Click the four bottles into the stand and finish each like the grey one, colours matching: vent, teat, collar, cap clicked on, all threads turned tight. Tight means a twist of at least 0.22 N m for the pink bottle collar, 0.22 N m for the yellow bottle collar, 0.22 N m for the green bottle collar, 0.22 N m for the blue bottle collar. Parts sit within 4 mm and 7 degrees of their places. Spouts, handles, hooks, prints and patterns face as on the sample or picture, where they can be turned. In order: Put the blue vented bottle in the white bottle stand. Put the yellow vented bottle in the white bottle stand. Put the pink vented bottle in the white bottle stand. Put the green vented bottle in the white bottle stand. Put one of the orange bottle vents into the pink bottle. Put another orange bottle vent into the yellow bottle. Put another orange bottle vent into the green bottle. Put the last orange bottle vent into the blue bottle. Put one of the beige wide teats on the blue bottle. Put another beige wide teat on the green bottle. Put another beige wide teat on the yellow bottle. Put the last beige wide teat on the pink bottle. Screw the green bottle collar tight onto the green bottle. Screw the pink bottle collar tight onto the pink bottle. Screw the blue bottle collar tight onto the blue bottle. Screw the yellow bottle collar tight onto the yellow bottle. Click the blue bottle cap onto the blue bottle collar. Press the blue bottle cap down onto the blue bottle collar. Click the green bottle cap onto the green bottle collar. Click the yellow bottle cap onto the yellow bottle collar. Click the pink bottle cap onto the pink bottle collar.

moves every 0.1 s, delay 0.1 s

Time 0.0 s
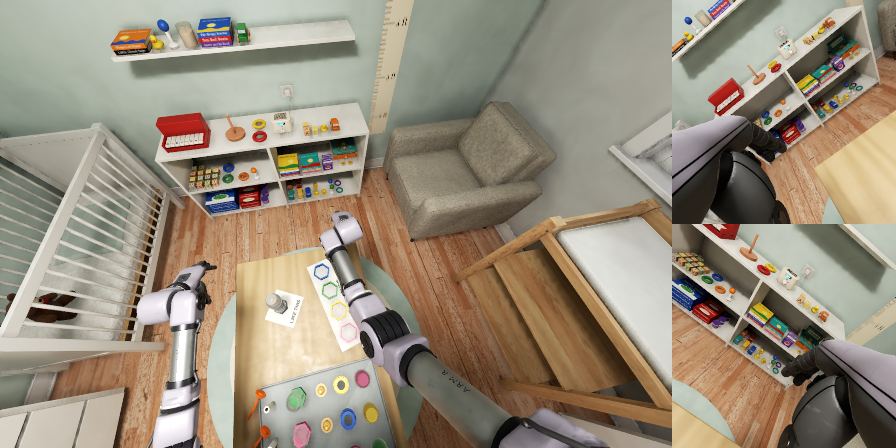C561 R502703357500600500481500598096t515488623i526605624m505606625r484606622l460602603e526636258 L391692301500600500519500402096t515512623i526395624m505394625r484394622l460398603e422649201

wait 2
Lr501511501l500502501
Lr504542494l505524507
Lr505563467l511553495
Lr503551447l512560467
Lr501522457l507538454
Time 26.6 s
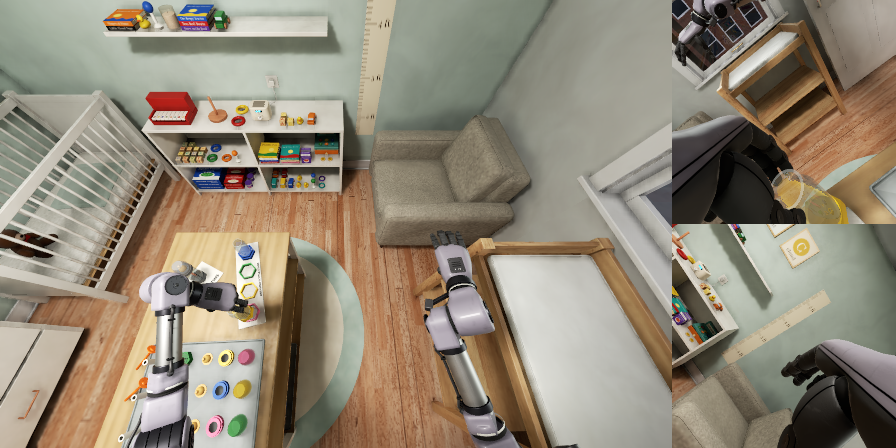C561 R579659311529582549481455587096t515488623i526605624m505606625r484606622l460602603e583648189 L417690276500600499400500501032t515477624i523429625m505431625r488457555l472460551e417646205

hold
L495507512500495500500
L489515524500489500500
L484523535500479500500
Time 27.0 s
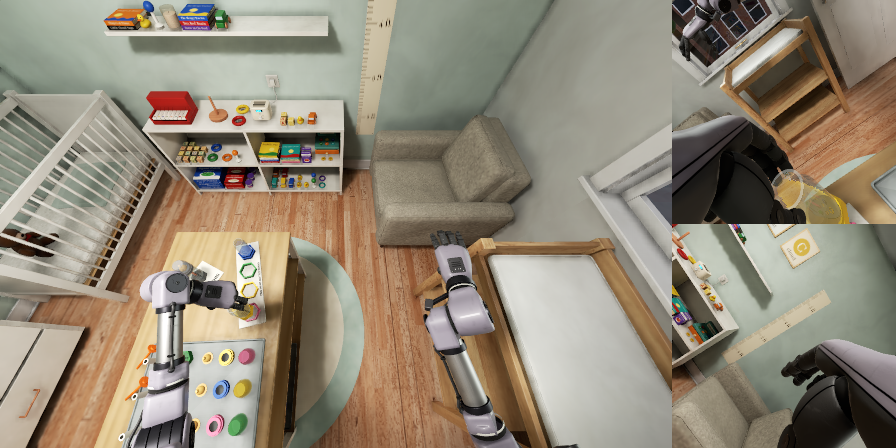C561 R579659311529582549481455587096t515488623i526605624m505606625r484606622l460602603e584648189 L416692280500600499400500496032t515477624i523429625m505431625r488457555l472460551e417646207

L482528539500470500500
L482532541501466500500
L483533538501466501500
L486531531501470501500
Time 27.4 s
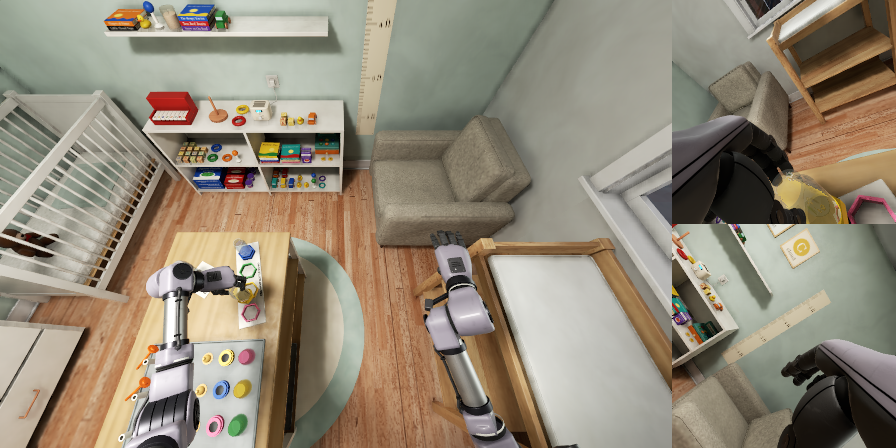C561 R579659311529582549481455587096t515488623i526605624m505606625r484606622l460602603e583648189 L409704296501600499411500455032t515477624i523429625m505431625r488457555l472460551e418644216

L491525521501478501500
L495516511501487501500
hold
hold
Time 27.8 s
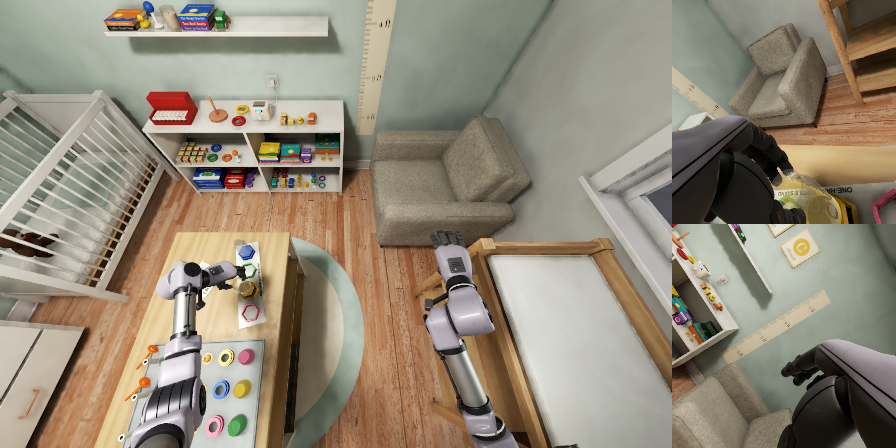C561 R579659311529582549481455587096t515488623i526605624m505606625r484606622l460602603e584648189 L405713304501600499426500432032t515477624i523429625m505431625r488457555l472460551e420643222

hold
L500501500
L501505500500502500500t502473492i499515496m500513496
L501510500499504499500
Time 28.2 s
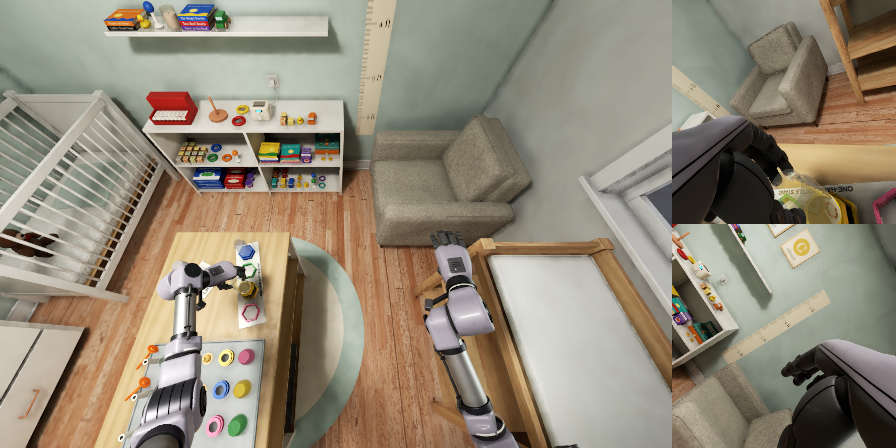C561 R579659311529582549481455587096t515488623i526605624m505606625r484606622l460602603e584648189 L405714304500600500426500433032t515477624i523429625m505431625r488457555l472460551e420643221

L501515500
L500517499
L501515498
L501511497
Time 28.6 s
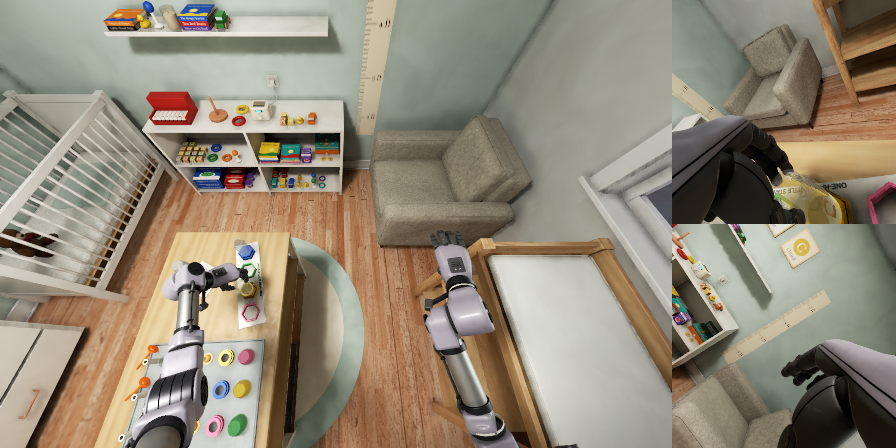C561 R579659311529582549481455587096t515488623i526605624m505606625r484606622l460602603e584648189 L405720303501600499424500435032t515477624i523429625m505431625r488457555l472460551e421642226

L501508497
L502511494
L503513494
L503514493t503472491i499513497
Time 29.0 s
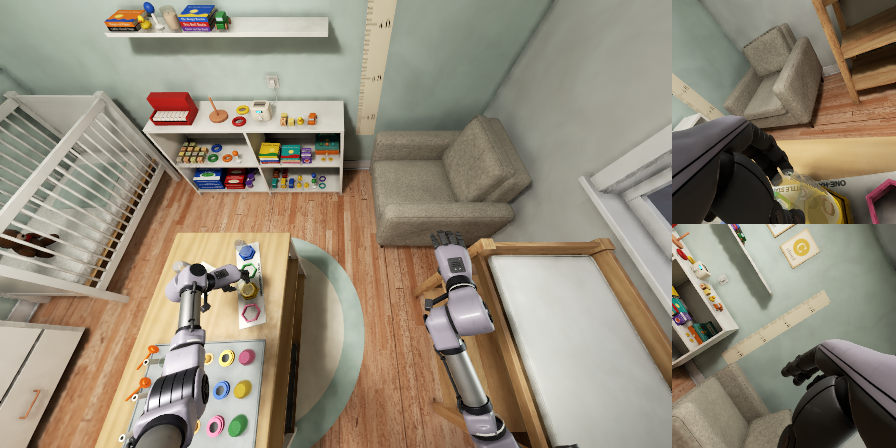C561 R579659311529582549481455587096t515488623i526605624m505606625r484606622l460602603e584648189 L405722304501600500424501435032t514477624i523430625m505431625r488457555l472460551e421641227

L503515492
L503515492
L503515491
L503516491
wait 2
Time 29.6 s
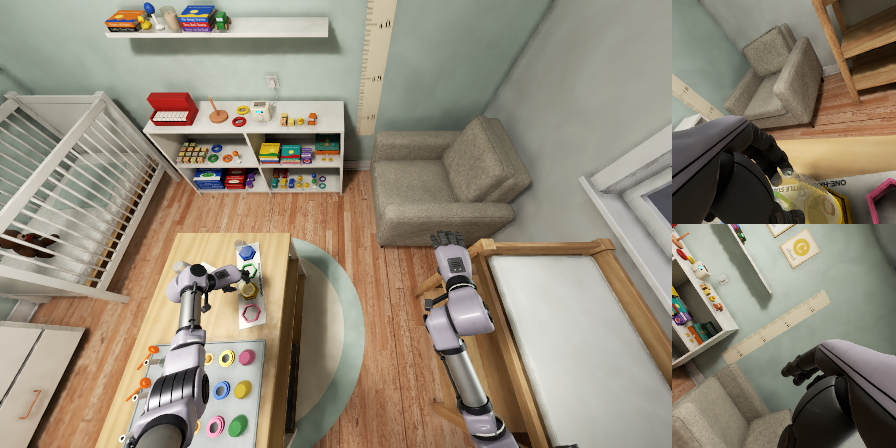C561 R579659311529582549481455587096t515488623i526605624m505606625r484606622l460602603e584648189 L405723304501600500424501435032t514478624i523430624m505432624r488457555l472460551e421641227

L503515491498500500500
hold
L502502498500500500500t502478495i499509498m500509498
L502504497499500500500t501493499i500503500m500503500
L501508496498500500500t500500499i500499500m500500499
L501505497t500500499
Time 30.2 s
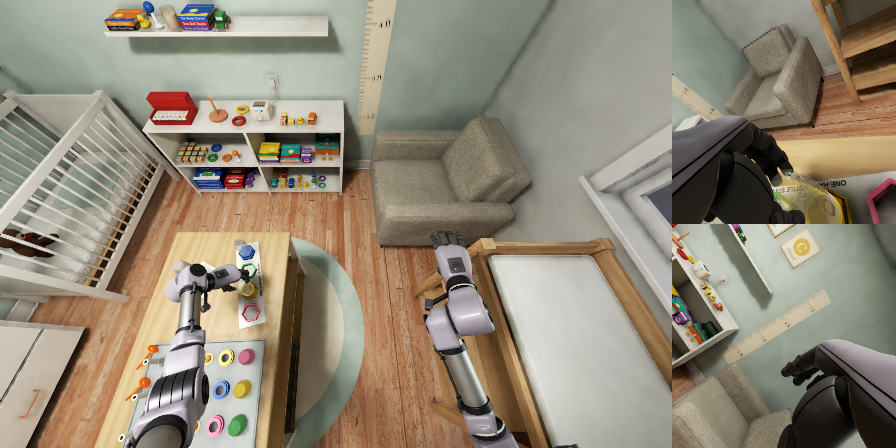C561 R579659311529582549481455587096t515488623i526605624m505606625r484606622l460602603e584648189 L405722304501600500424501435033t514479624i523430625m505431624r488457555l472460551e421641227

L500500498t500501500i500499500m500499500
L498487496499501500500
L495476490499502500500t501502500i500497500m500498500
L486474476500505500500t500505500i501493500m500493500r500501503l500501502
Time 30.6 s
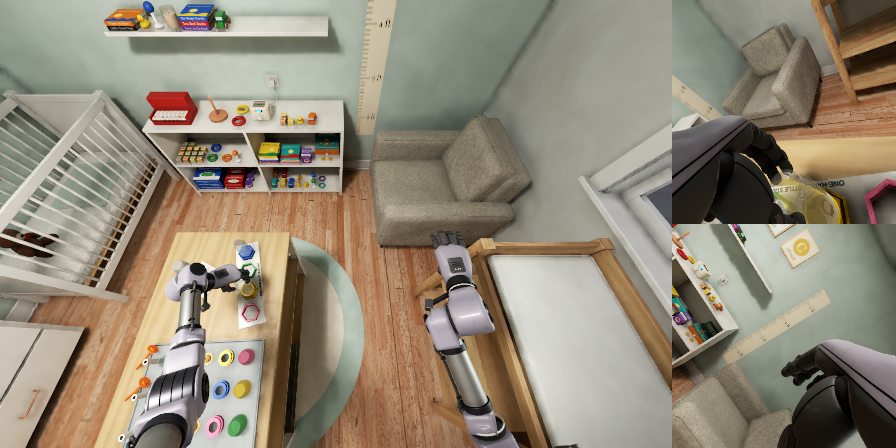C561 R579659311529582549481455587096t515488623i526605624m505606625r484606622l460602603e584648189 L405719303501600499423500436038t514480624i523427625m505427625r488457555l472460551e420642224

L477478461500507500500t500506501i501492500m500492500r500503506l500502505
L473485452500508500500i500495501m500494501r500502507l501502506
L474491452500508499500i500499500r500502506l500501505
L473494450499508499500t501501500r500500505l500500503
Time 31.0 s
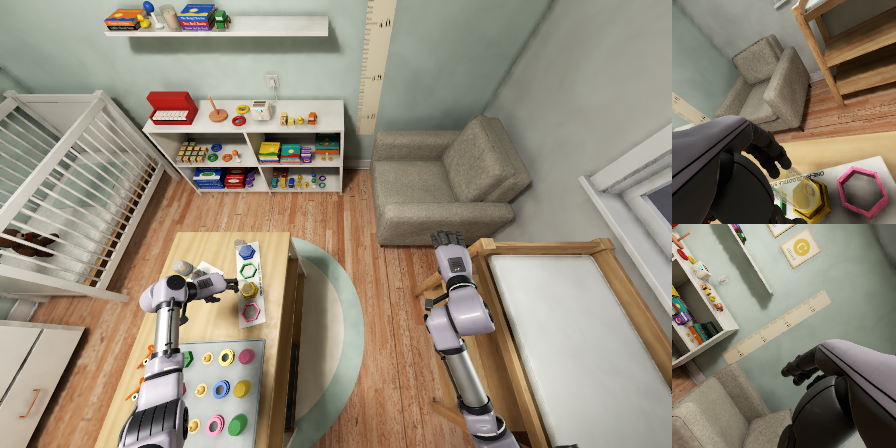C561 R579659311529582549481455587096t515488623i526605624m505606625r484606622l460602603e584648189 L396711287500600499417499444052t514486624i524419626m505420625r489460562l473462557e409642205

L473496450499508500500t501500500r500500503l500500502
L473497450500508500500r500500502
L473499451500508500500
L473500452500508500500
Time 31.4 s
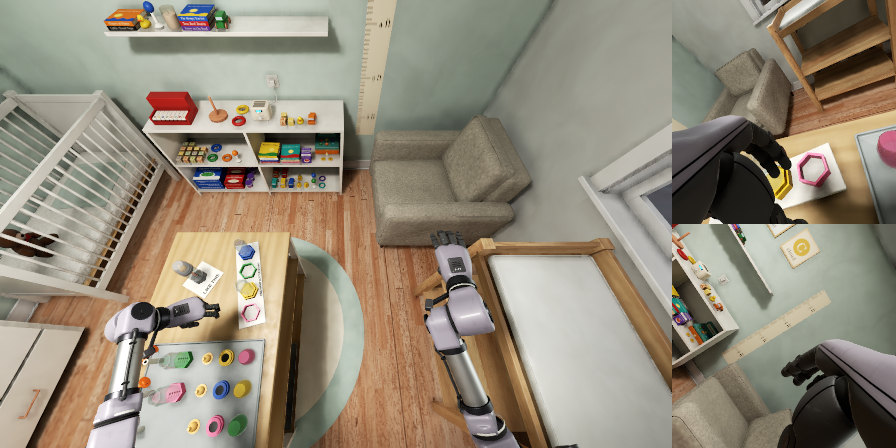C561 R579659311529582549481455587096t515488623i526605624m505606625r484606622l460602603e584648189 L385709265500600499411499454051t515487624i523420625m505420625r489460566l473462559e397635189

L473501451499508499500
L473502451499508499500
L473502451500508500500
L473503451500508500500
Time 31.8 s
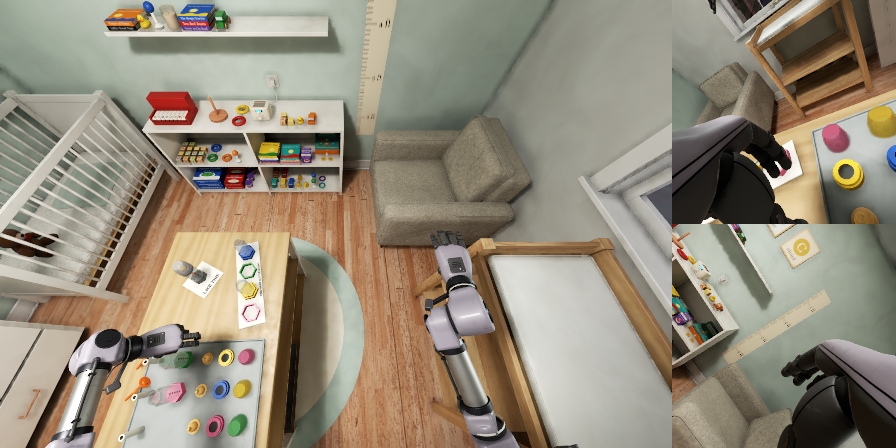C561 R579659311529582549481455587096t515488623i526605624m505606625r484606622l460602603e584648189 L373710245500600498406499465051t515487624i523420625m505420625r489460566l473462559e388625178

L473505451500508500500
L474507453500508500500
L475508453499508500500
L479509463499507501500
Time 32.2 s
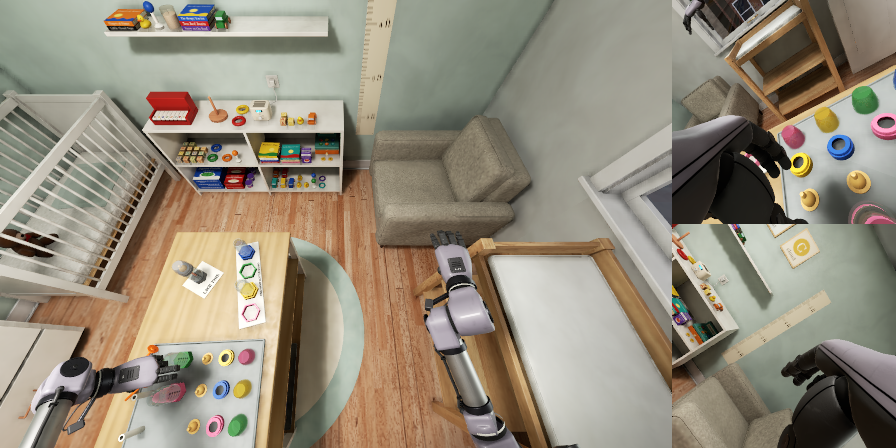C561 R579659311529582549481455587096t515488623i526605624m505606625r484606622l460602603e584648189 L362712224500600499403499477051t515487624i523420625m505420625r489460566l473462559e384619174

L485511473499505501500
L493508486
L498503495500501500500
hold
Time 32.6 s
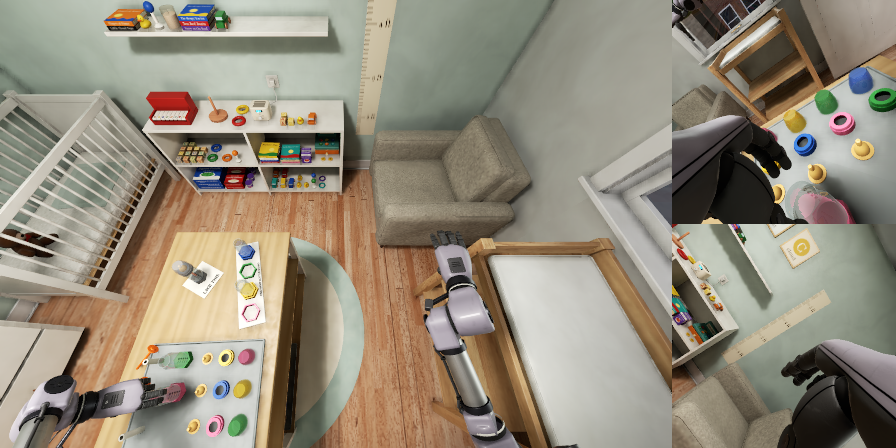C561 R579659311529582549481455587096t515488623i526605624m505606625r484606622l460602603e584648189 L357715214499600499402499482051t515487624i523420625m505420625r489460566l473462559e384620175

hold
L499507501t500498500i500501500m500502500
L499514501501499499500t500495500i500505500m500505500
L500517501t500495500m500505500
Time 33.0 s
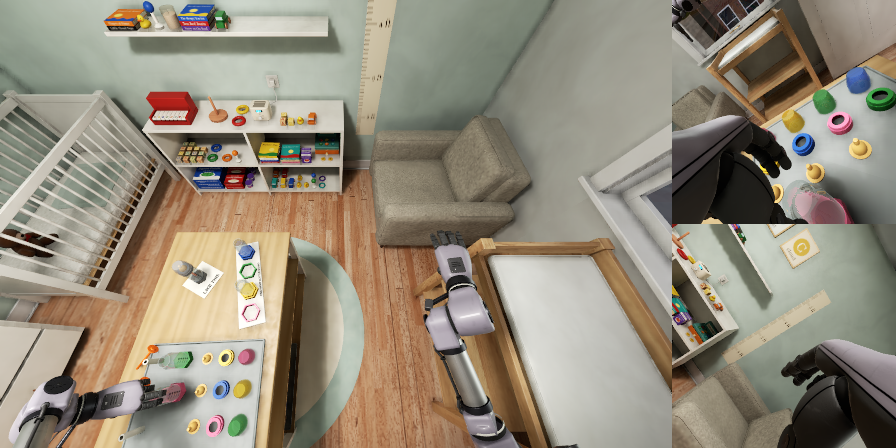C561 R579659311529582549481455587096t515488623i526605624m505606625r484606622l460602603e583648189 L356717214499600499402499483050t515486624i523421625m505421625r489460566l473462559e386623178

L500513500t500495500i500505500m500505500
L500508500t500496500i500504500m500505500
L500504500t500496500i500504500m500505500
Lt500496500i500504500m500505500
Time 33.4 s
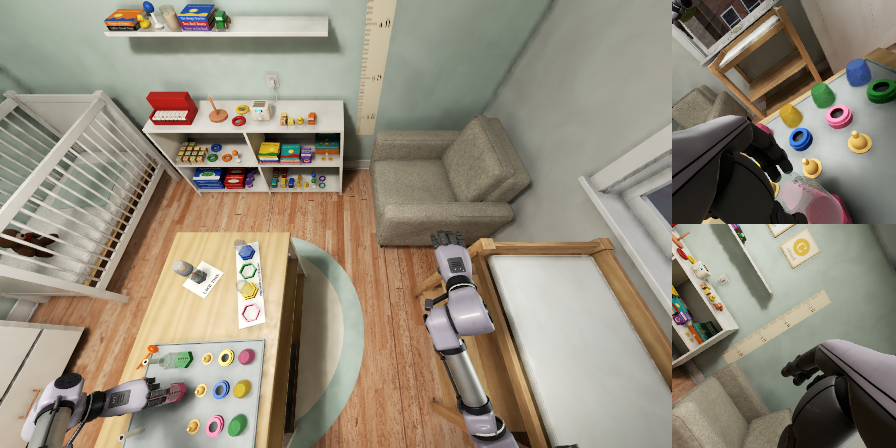C561 R579659311529582549481455587096t515488623i526605624m505606625r484606622l460602603e583648189 L356722214500600500402500482039t515481624i523427625m505427625r489460566l473462559e387625183

Lt500501500i500501500m500501500
Lt501490498i500503499m500504498r500500499
L500501500t502479495i499508499m500509497r500500497l500500497
Lt502471491i499513497m500513495
Lt502473492r500500497
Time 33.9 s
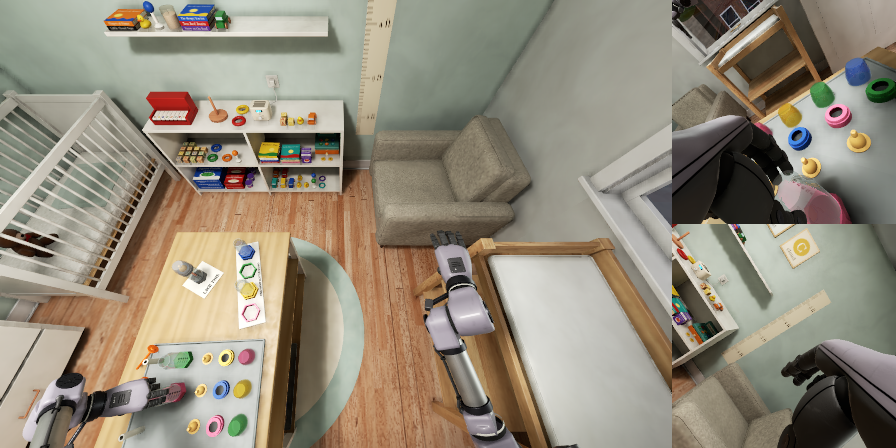C561 R579659311529582549481455587096t515488623i526605624m505606625r484606622l460602603e584648189 L356722214500600500402500482033t515478624i523429625m505430625r489460564l473462558e387626183

L501498500t502473491i499515496m500515495r500500497l500500498
L503486501t503473492l500500498
L508473503500499500500r500500497l500500498
L522468509500498500500r500499497l500499498
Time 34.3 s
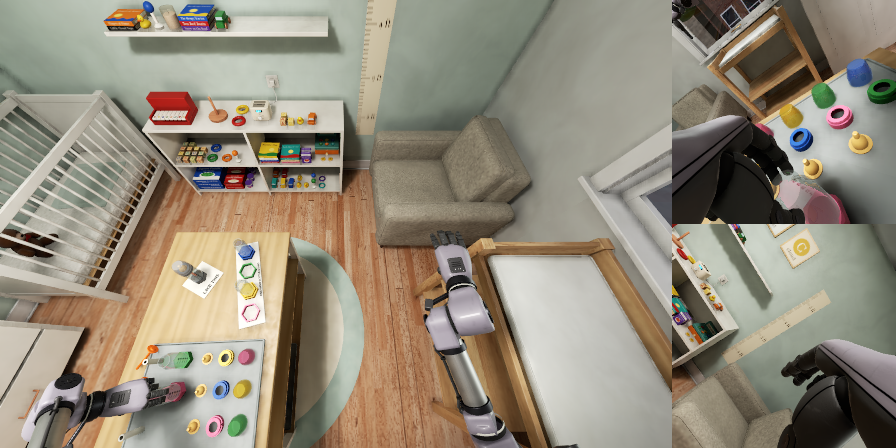C561 R579659311529582549481455587096t515488623i526605624m505606625r484606622l460602603e584648189 L357718214500600500402500482032t514477624i523429625m505430625r489460561l473462555e385621175

L538470517500497500500
L548477524500496499500m500514495r500499498l500499498
L550484528501496499500
L547490532501496499500r500499498l500499498
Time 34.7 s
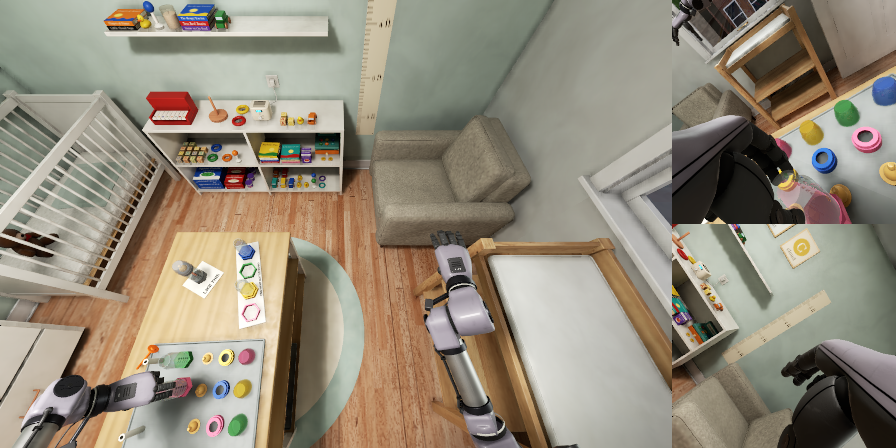C561 R579659311529582549481455587096t515488623i526605624m505606625r484606622l460602603e584648189 L370708221499600499402499478032t514477624i523429625m505430625r488459558l473461553e380610166

L546494536500496499500
L542497541500496499500
L539500544501497499500
L535502546501497499500
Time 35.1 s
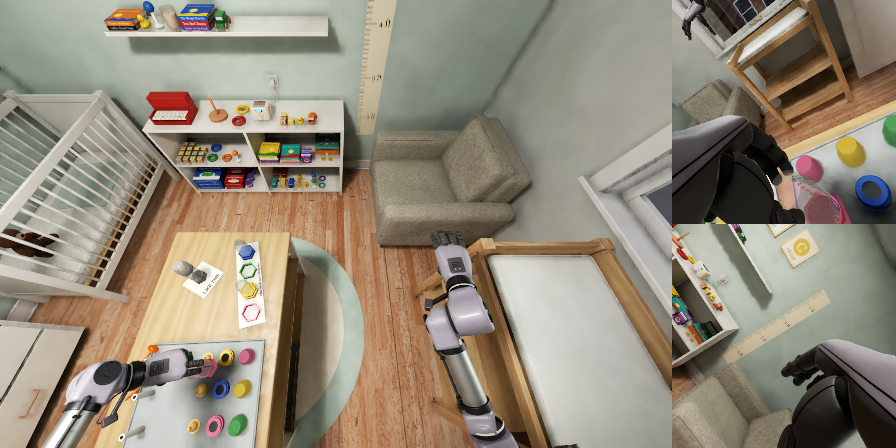C561 R579659311530582549481455587096t515488623i526605624m505606625r484606622l460602603e583648189 L390705236500600499404499472032t514477624i523429625m505430625r488458556l472460551e386618165

L532504547501496500500
L528505549500496500500
L525507551500496500500
L521509554500496500500
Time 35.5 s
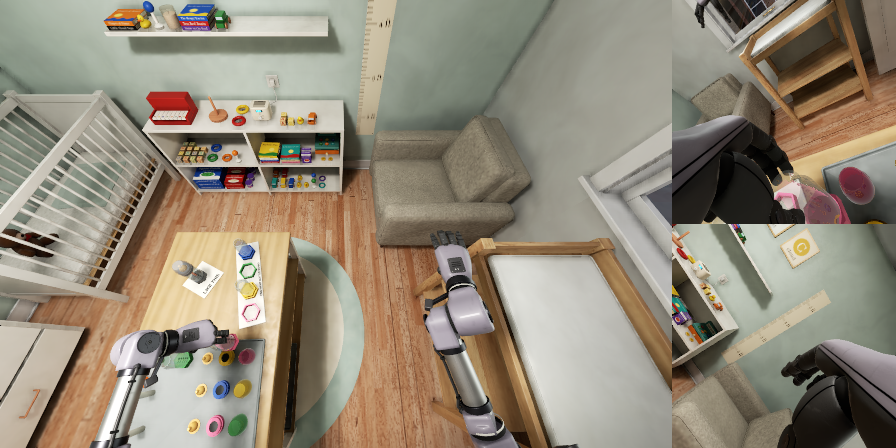C561 R579659311530582549481455587096t515488623i526605624m505606625r484606622l460602603e583648189 L403707255500600500405500467032t514477624i523429625m505430625r488458556l472460551e402637177

L516511552500496501500
L510512543
L506512531501498500500
L502507516
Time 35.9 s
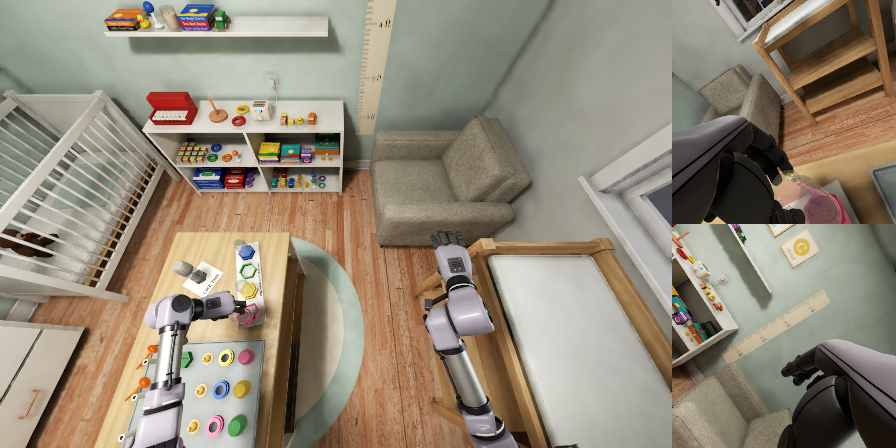C561 R579659311530582549481455587096t515488623i526605624m505606625r484606622l460602603e583648189 L411712279501600499407500463032t514477624i523429625m505430625r488458556l472460551e418647202

Lt504472491r500499500l500499500
hold
L500500499500500501500
hold
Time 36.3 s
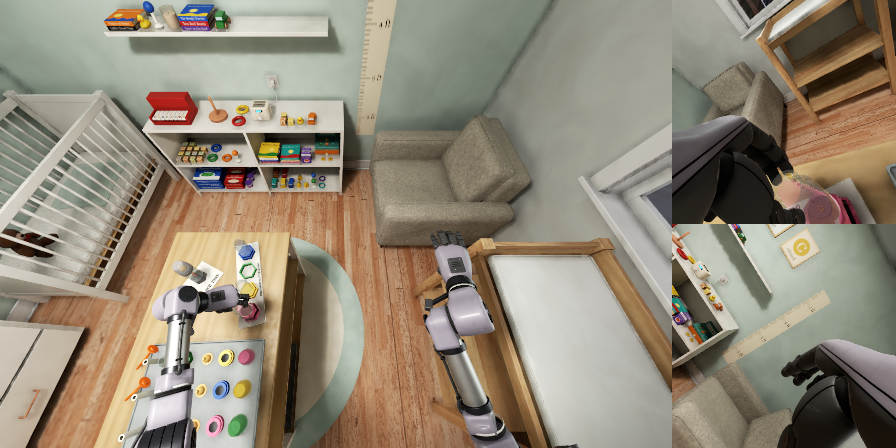C561 R579659311529582549481455587096t515488623i526605624m505606625r484606622l460602603e584648189 L411713281501600500408500462032t515477624i523429625m505430625r488457556l472459551e419647204

hold
L500501500
L500506500499499500500
L500511500
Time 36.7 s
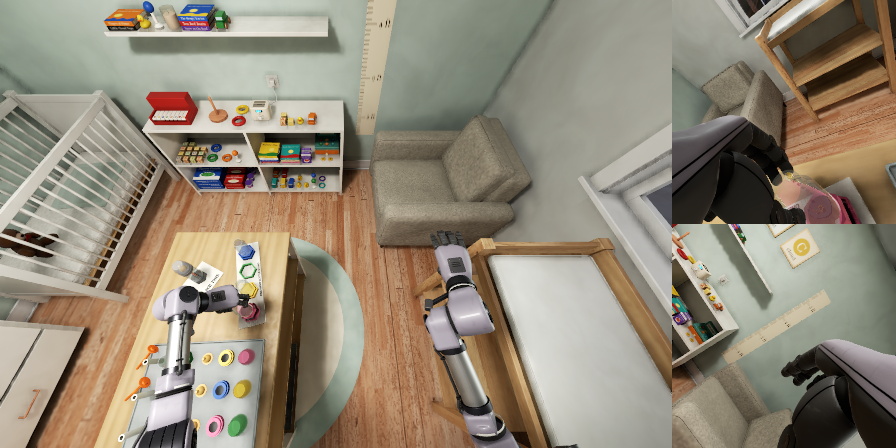C561 R579659311529582549481455587096t515488623i526605624m505606625r484606622l460602603e584648189 L411713281500600500408500462032t515477624i523429625m505430625r488457556l472459551e419647204

L500515500
L500517500
L500514499
L501510498
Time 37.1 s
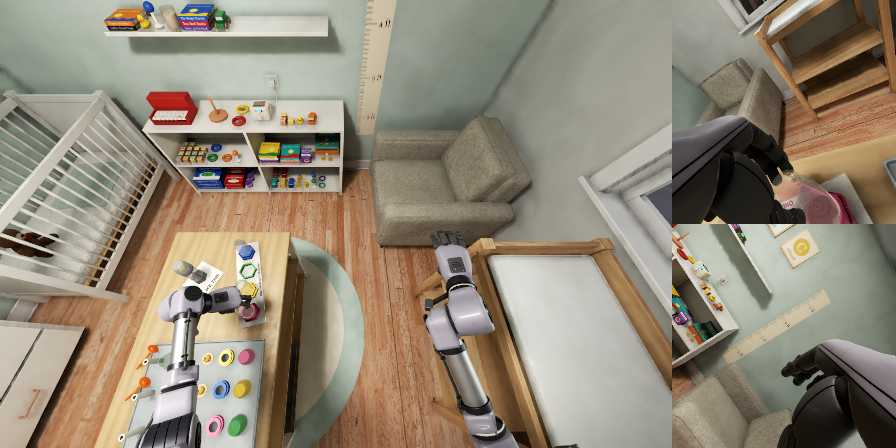C561 R579659311529582549481455587096t515488623i526605624m505606625r484606622l460602603e584648189 L411719281500600499408500461032t515477624i523429625m505430625r488457556l472459551e420647206

L501509497
L502511496
L502512495
L502513494
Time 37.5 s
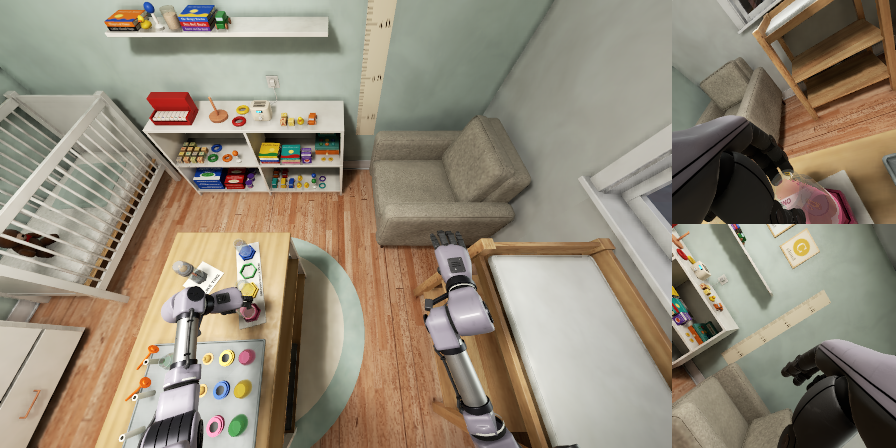C561 R579659311529582549481455587096t515488623i526605624m505606625r484606622l460602603e584648189 L411722281500600500408500461032t515477624i523430625m505431624r488457556l472459551e421648207

L502514493
L503514493
L502514494
L502514493
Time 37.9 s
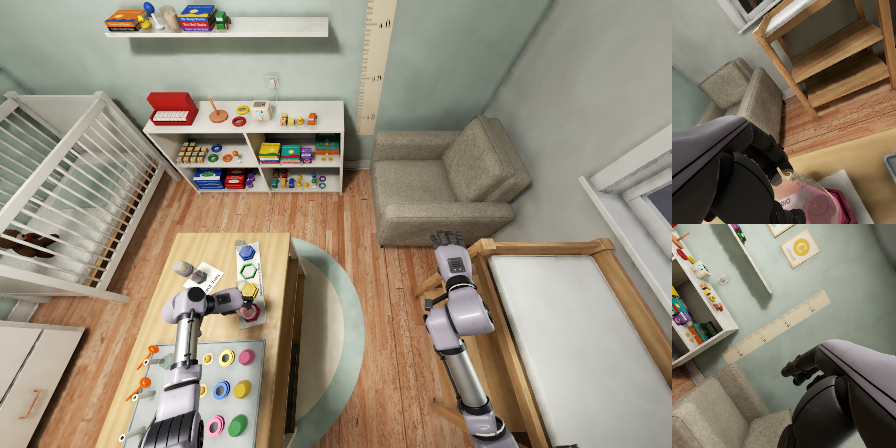C561 R579659311529582549481455587096t515488623i526605624m505606625r484606622l460602603e584648189 L411722281500600500408500461032t515478624i523430624m505431624r488457556l472459551e421648207

hold
hold
L501503498t501485497i499506499m500507499
L501505498t499500500i500501500m500501500
L500505499t500501500i500499500m500500499
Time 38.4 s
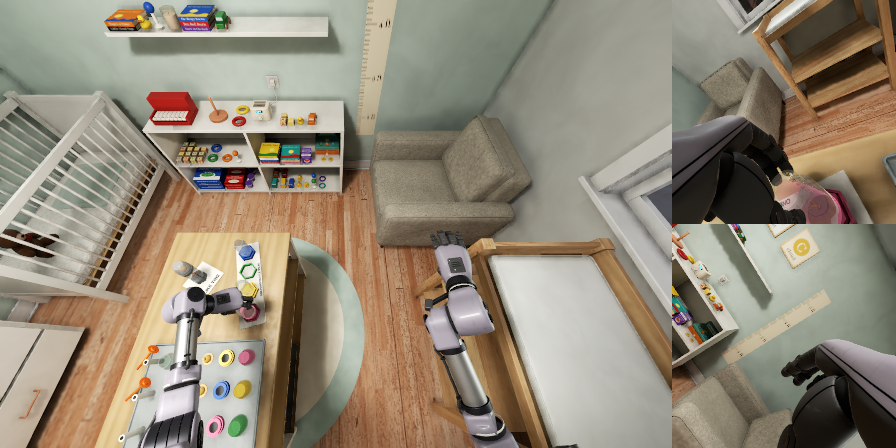C561 R579659311529582549481455587096t515488623i526605624m505606625r484606622l460602603e584648189 L411722281500600499408500461033t515479624i523429625m505431624r488457556l472459551e421648207

L499500499499499500500m500499500
L497488497499497500500t501500500i500499500m500499500
L493476494500494500500i500499500m500499500
L480472486500488500500t500504500i500496500m500496500
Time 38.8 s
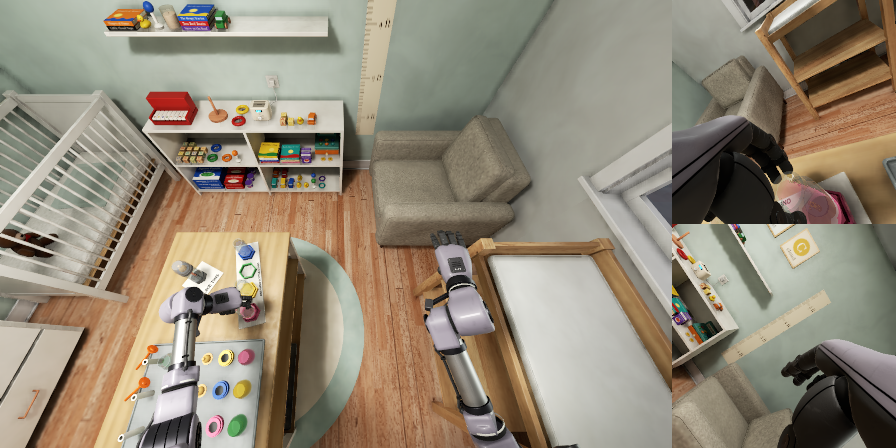C561 R579659311529582549481455587096t515488623i526605624m505606625r484606622l460602603e584648189 L410717280500600499410500457038t515480624i523427625m505427625r488457556l472459551e419647203

L467476476500483500500t500507500i501492500m500493500r500502504l500502504
L462484471500481500500i501494500r500503506l500501504
L461491470500481500500r500503507l500501504
L459495469500480499500i500499501r500501506l500501504
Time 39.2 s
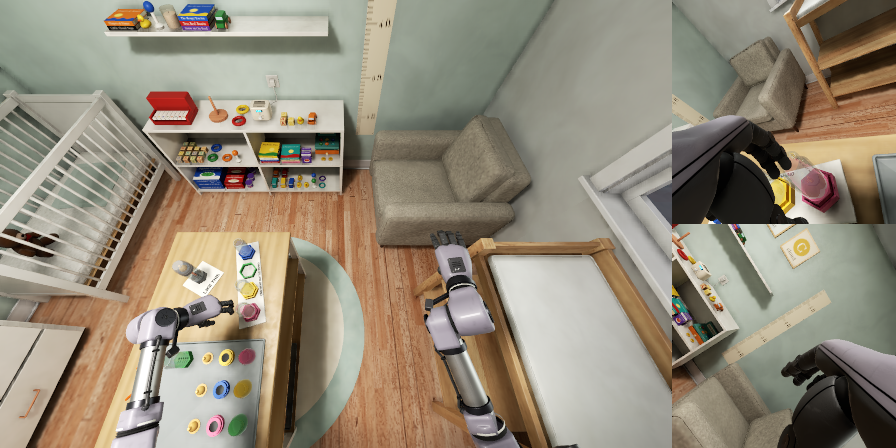C561 R579659311529582549481455587096t515488623i526605624m505606625r484606622l460602603e584648189 L398710271500600499422499438050t515486624i523420625m505421625r489460561l472461554e408643189

L458497469500480499500m500499501l500501504
L459499469500480500500l500501503
L460501470500481500500r500500501l500501502
L459503469500481500500
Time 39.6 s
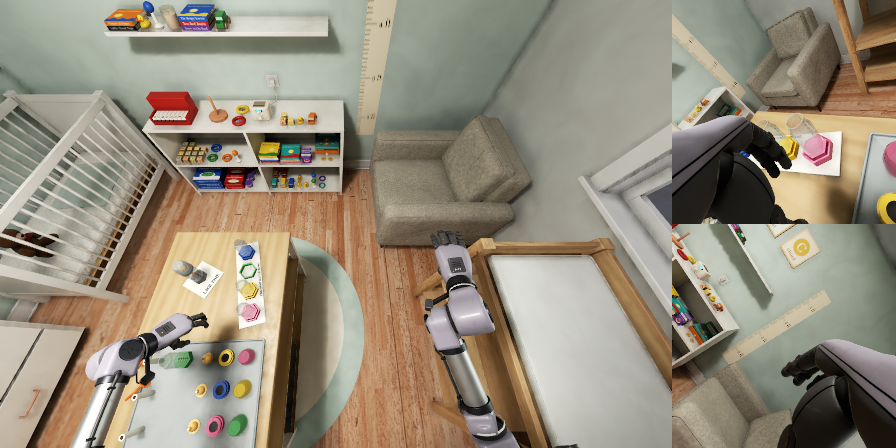C561 R579659311529582549481455587096t515488623i526605624m505606625r484606622l460602603e584648189 L378709256501600498446499416052t515487624i524420626m505419626r489460565l473462559e391626171

L458505468500480500500
L460507469500481500500
L461509471500481501500
L468511477500484501500
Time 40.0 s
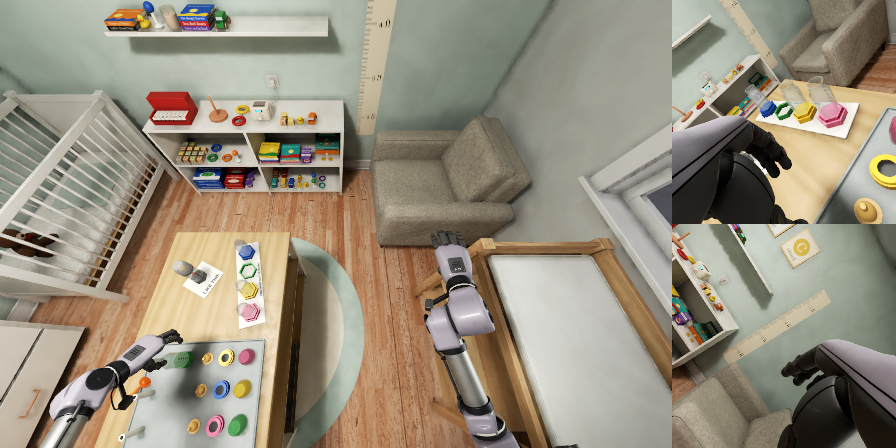C561 R579659311529582549481455587096t515488623i526605624m505606625r484606622l460602603e584648189 L363711245502600499469499405052t515487624i523420626m505419626r489460566l473463560e385617166

L477512482500488500500
L489509490500494500500
L497503498500498501500
hold
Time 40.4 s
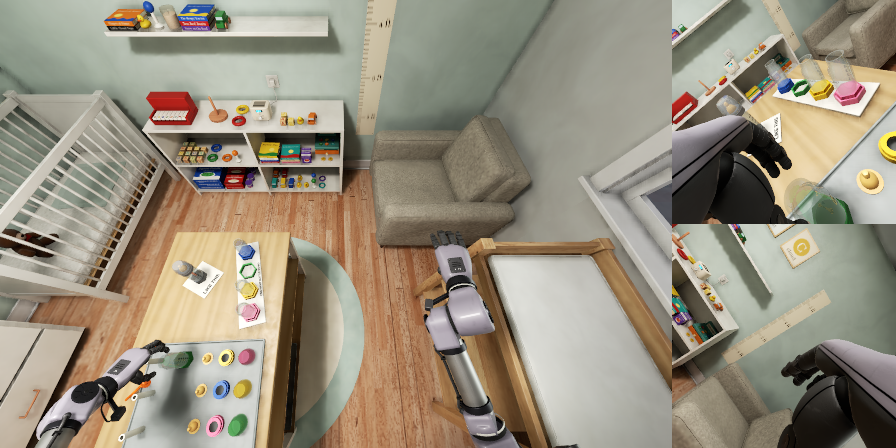C561 R579659311529582549481455587096t515488623i526605624m505606625r484606622l460602603e584648189 L354715238501600499484499401052t515487624i523420626m505419626r489460566l473463560e385616164

L500500500
L500502500t500498501i500502500m500502500
L501508501t500495501i500505500m500505500
L502514502501501501500i500505500m500505500
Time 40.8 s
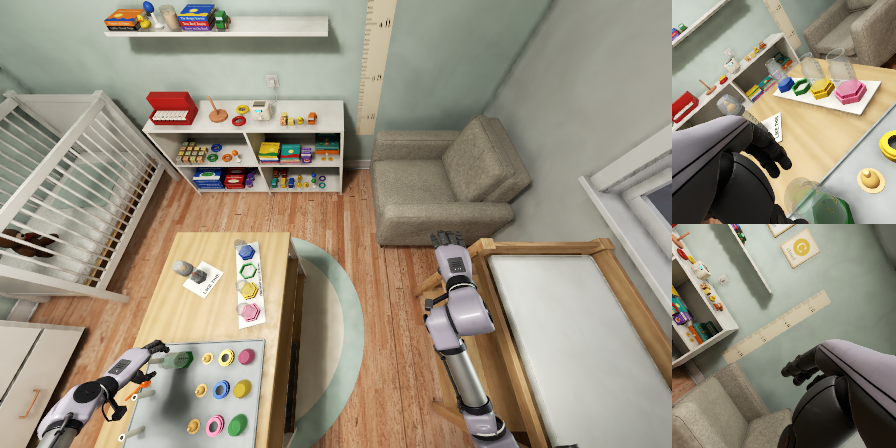C561 R579659311529582549481455587096t515488623i526605624m505606625r484606622l460602603e584648189 L354716239501600499483499401048t515485625i523422626m505421626r489460566l473463560e386617165

L502516501t500495500i499506500m500505500
L501514501t500495500i499506500m500505500
L500508500t500495500i499506500m500505500
L500504500t500495500i499507500m500505500
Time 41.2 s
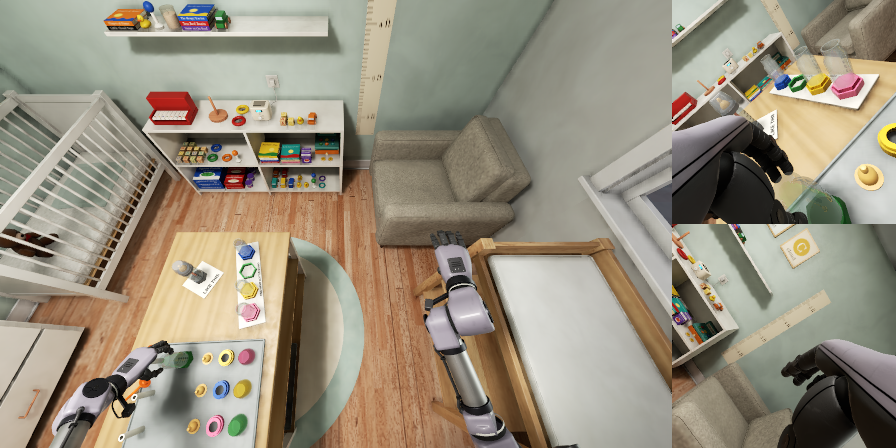C561 R579659311529582549481455587096t515488623i526605624m505606625r484606622l460602603e583648189 L355722239500600500483500402037t515480625i523428626m505428626r489460566l473463560e389623168

Lt500501500i500501500m500506500
Li500501499m500506499
Lt500492499i499506499m500502499
Lt501479496i499511498m500505498r500499498l500500498
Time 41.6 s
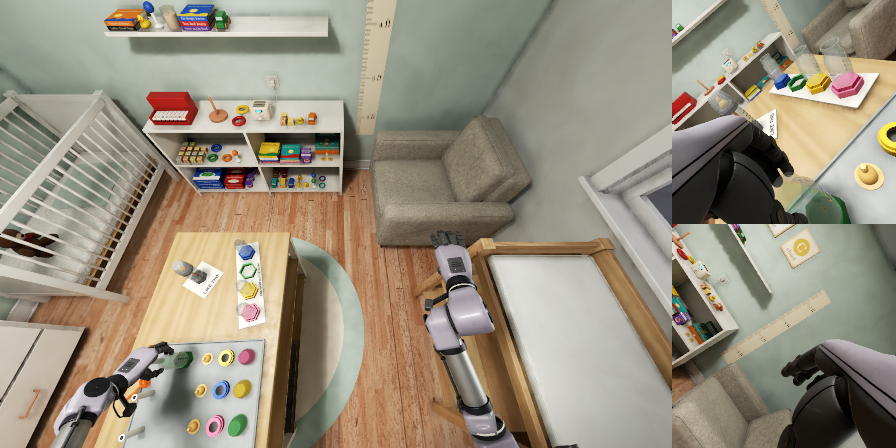C561 R579659311529582549481455587096t515488623i526605624m505606625r484606622l460602603e584648189 L355722239500600500483500402036t515482625i523430626m505432626r489460566l473463560e389623168

Lt502469491i499515496m500509496r500500497
Lt502476494i499514497m500509497r500500497l500500497
L500499501t503478494r500500497
L500488506r500500497l500500498
